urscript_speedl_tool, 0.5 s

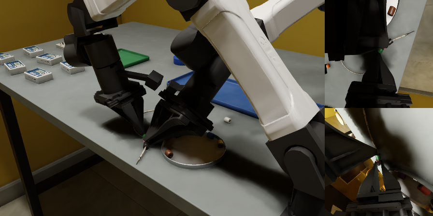R -40 343 560, -63 67 -40, 66 73 18, 11. L -59 342 588, 25 97 -5, -79 17 -59, 0. Camera 358, -2 45 89, 100 5 0

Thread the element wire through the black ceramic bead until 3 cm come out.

speedl(in_tool([0.000, -0.005, 0.000, 0.02, 0.00, -0.01]), a=5) # right
rq_move(194) # right
speedl(in_tool([0.000, 0.000, 0.000, 0.00, 0.00, 0.00]), a=5) # left
rq_move(255) # left
